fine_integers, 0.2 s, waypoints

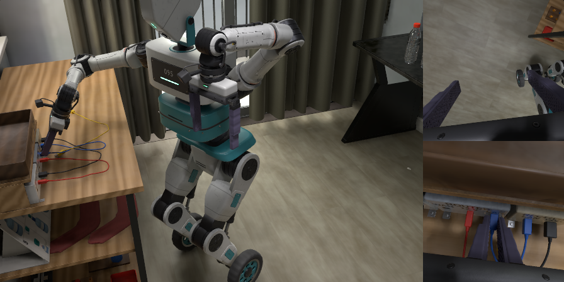R 529 -335 51, 44 -25 -87, -49 -87 0, 14. L 368 451 361, 0 0 -100, 0 -100 0, 128. Base. Camera 1106 1209 991, -59 -62 -52, -71 71 -4
52948,-33520,5135,28167,-7470,7578,1388,36850,45141,36066,-31407,6,-10,12800,0,0,0

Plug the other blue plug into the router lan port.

52862,-33538,5137,28152,-7485,7556,2888,36832,45144,36072,-31409,5,-13,12800,23,-10,1
